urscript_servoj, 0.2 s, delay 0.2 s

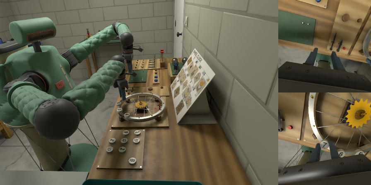R joints 103 43 -94 130 -80 88 -125, 556 -90 59, 0 0 -100, 52 -85 0, 28. L joints 116 51 -101 129 108 -88 77, 572 166 129, 0 0 -100, 2 -100 0, 45. Torso joints 511. Base. Camera 779 -947 559, -13 87 -48, 99 10 -8
servoj([1.7957, 0.7550, -1.6368, 2.2727, -1.3947, 1.5323, -2.1789]) # right
rq_move(189) # right
servoj([2.0306, 0.8902, -1.7590, 2.2437, 1.8928, -1.5313, 1.3390]) # left
rq_move(150) # left
set_torso([0.511])
set_base([0.000, 0.000, 0.0000])

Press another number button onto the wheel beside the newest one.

rq_move(150) # right
